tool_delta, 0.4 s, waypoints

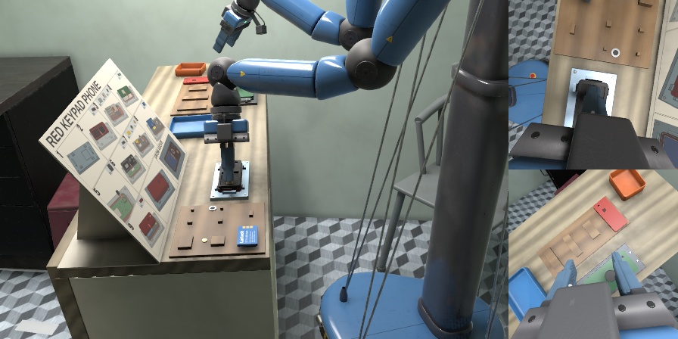R -119 422 1498, -49 82 29, 51 0 86, 60. L -92 555 930, -2 89 -46, -100 0 4, 0. Base. Camera 592, -3 50 86, 100 6 0

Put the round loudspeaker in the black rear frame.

R500500500 L507500488500500501501 B500500500
